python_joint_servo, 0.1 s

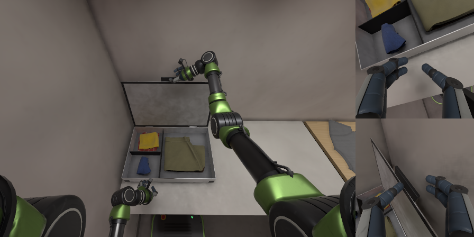R joints -5 56 54 60 -101 29, 815 25 521, 56 65 -51, 81 -54 20, 46, tips 0 -32 146, 12 31 147, -12 31 147. L joints 4 -42 123 36 -78 42, 277 168 143, 50 0 -86, -40 -88 -24, 28, tips 0 23 145, 12 -22 147, -12 -22 147. Torso joints 804. Base. Head 0 52. Camera 109 1 1003, 62 0 -79, 0 -100 0
right.servo_j([-0.093, 0.979, 0.944, 1.053, -1.764, 0.500])
right.gripper.move(0.046)
right.move_thumb(0.000, -0.032, 0.146)
right.move_index(0.012, 0.031, 0.147)
right.move_middle(-0.012, 0.031, 0.147)
left.servo_j([0.075, -0.729, 2.149, 0.624, -1.362, 0.725])
left.gripper.move(0.028)
left.move_thumb(0.000, 0.023, 0.145)
left.move_index(0.012, -0.022, 0.147)
left.move_middle(-0.012, -0.022, 0.147)
torso.move(0.804)
base.move(0.000, 0.000, 0.000)
head.move(0.002, 0.906)

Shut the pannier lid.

right.servo_j([-0.118, 0.966, 0.928, 1.040, -1.727, 0.486])
